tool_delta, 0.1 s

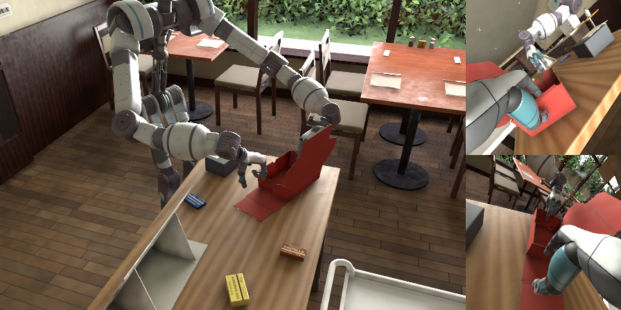R 74 1026 1389, 6 100 1, 86 -5 51, 45, tips 22 13 152, 21 102 154, 9 55 93. L 309 1058 1575, -19 90 -40, 64 42 64, 1, tips 24 -47 150, 28 -80 154, 9 -56 78. Base. Camera 1111, -1 54 84, 100 1 0

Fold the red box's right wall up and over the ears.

R483483476494498485495t500504494i501496492m500500500 L504505515499501501499t502475489i502533486m500500500 B500500500
